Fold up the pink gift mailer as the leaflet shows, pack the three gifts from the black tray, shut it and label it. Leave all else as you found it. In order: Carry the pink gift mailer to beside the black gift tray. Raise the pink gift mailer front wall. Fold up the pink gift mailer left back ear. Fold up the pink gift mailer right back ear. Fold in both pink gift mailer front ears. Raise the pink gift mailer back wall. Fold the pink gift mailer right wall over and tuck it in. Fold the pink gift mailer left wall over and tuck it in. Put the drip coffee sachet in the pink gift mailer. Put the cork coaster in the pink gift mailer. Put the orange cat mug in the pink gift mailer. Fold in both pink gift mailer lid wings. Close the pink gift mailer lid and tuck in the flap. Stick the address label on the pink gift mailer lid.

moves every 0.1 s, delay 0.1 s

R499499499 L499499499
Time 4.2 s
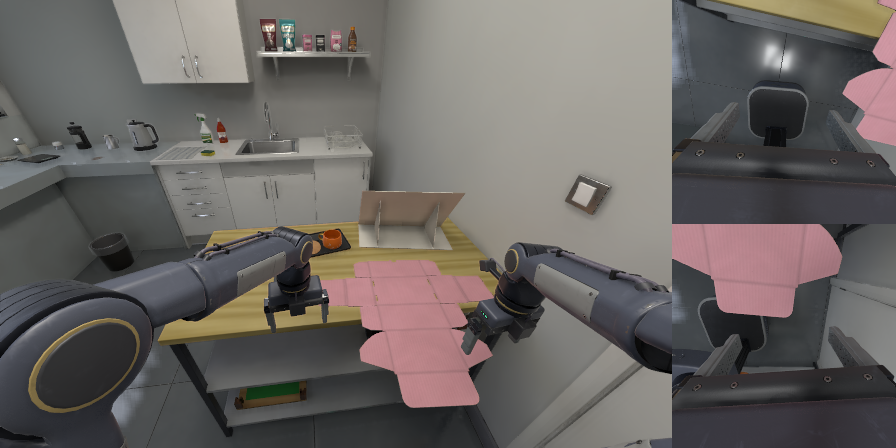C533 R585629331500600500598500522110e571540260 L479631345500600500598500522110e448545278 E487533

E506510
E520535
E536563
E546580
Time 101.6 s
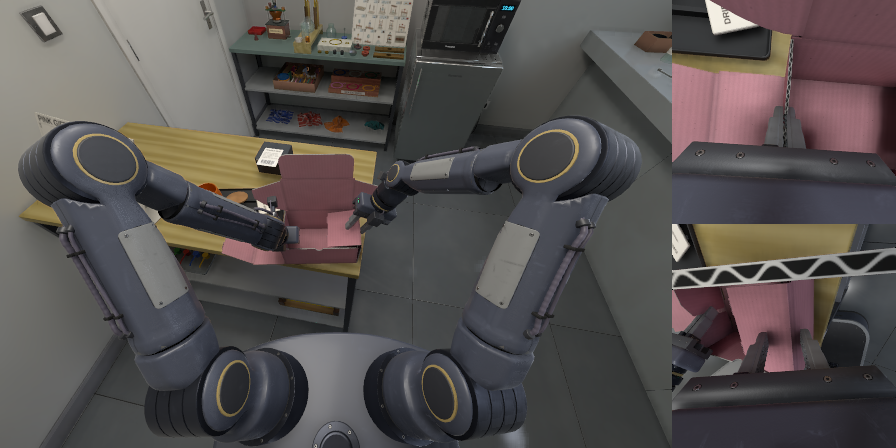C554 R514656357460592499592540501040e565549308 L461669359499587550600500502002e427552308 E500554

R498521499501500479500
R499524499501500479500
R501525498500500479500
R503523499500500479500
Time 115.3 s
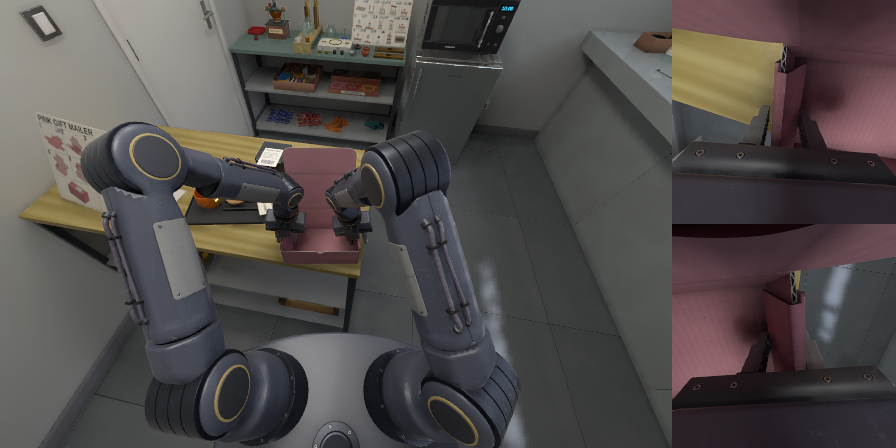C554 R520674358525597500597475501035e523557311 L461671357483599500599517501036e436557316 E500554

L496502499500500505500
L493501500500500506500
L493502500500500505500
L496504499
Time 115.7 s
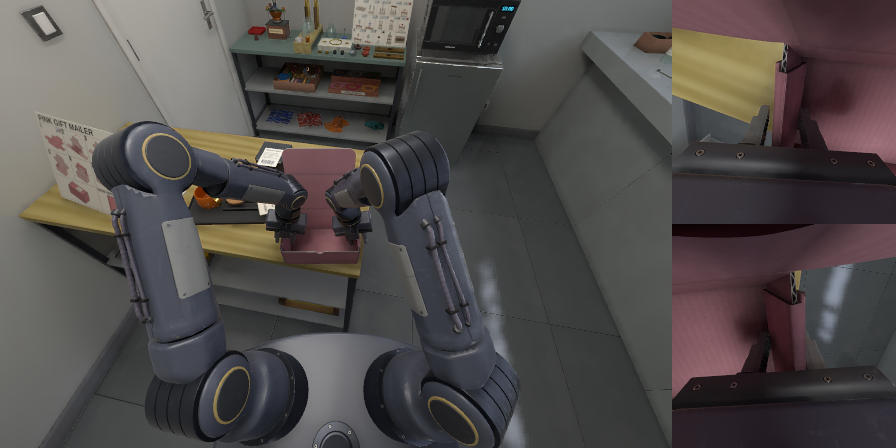C554 R520674358525597500597475501035e523557311 L460671357477597500597523500036e438557317 E500554

L497507499
L497511499
L497514499
L496515499
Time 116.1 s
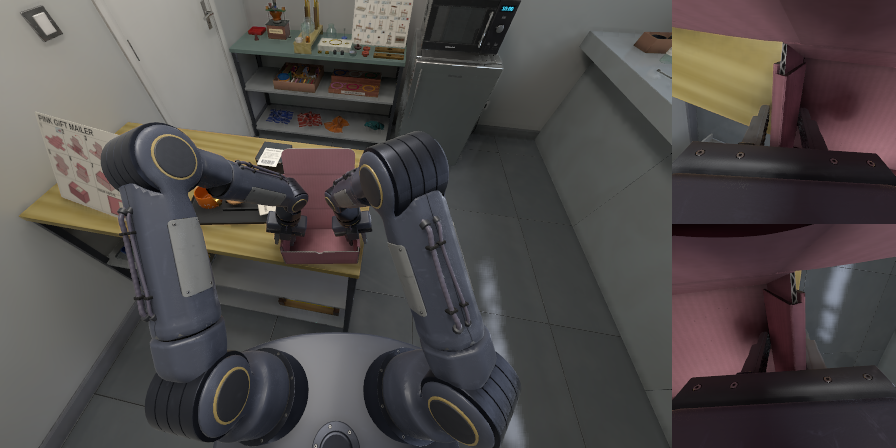C554 R520675358525597500597475501035e523557312 L459674357477597500597523501036e439558318 E500554

L496516499
hold
hold
L496515499
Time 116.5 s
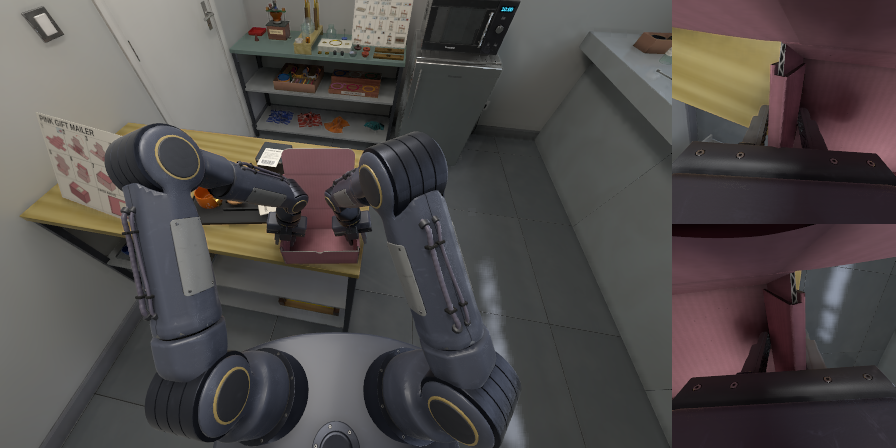C554 R519675358525597500597475501035e522557312 L459675357476597500597524501035e439559319 E500554

L495516499
L495518499
L495519499
hold
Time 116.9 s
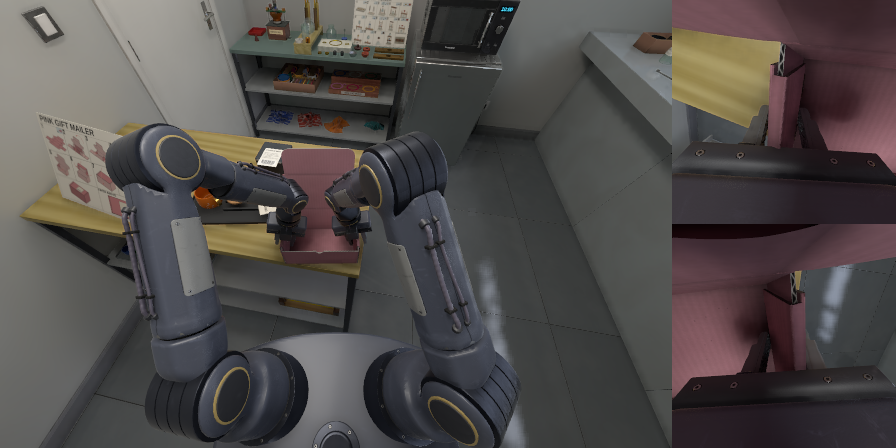C554 R519675358525597500597475501035e522557313 L459675358476597501597524501035e439559320 E500554

hold
hold
hold
L495520499
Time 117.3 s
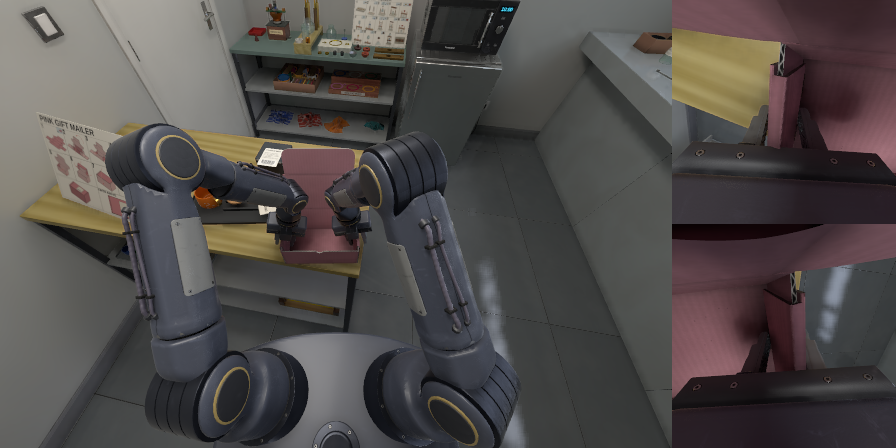C554 R519675358525597500597475501035e522557313 L459675358476597501597524501035e439559320 E500554

L495521499
hold
R500500501500500500500 L500500501500500500500
hold
